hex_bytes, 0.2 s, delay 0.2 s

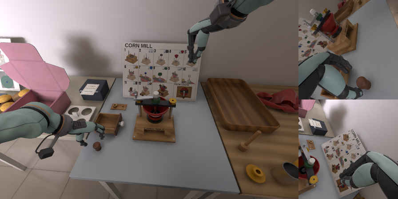R 124 160 340, 0 100 0, -41 0 91, 0, tips 12 34 105, 20 40 105, 5 42 105. L -209 432 242, 0 100 0, -83 0 -56, 45, tips 12 -10 105, 20 -68 105, 6 -68 105. Base. Camera 502, 0 68 73, 100 0 0

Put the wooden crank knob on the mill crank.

800800800800800800FFF8008008008008008008008008007F67FD8D28008008006FC800800800800800800800800800800800800
